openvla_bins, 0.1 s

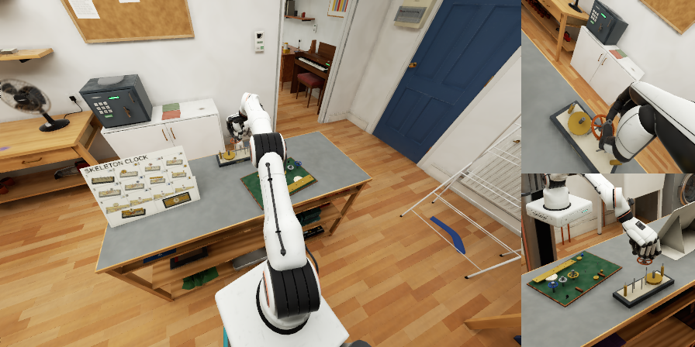R -155 -217 1075, -2 72 70, -63 -55 54, 0, tips 24 52 154, 26 80 156, 9 64 89, -15 60 80, -31 59 73. Camera 783, 0 -70 -72

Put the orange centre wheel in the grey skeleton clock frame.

127 128 128 128 128 128 0 128 128 128 128 128 128 128 128 128 128 128 128 128 128 128
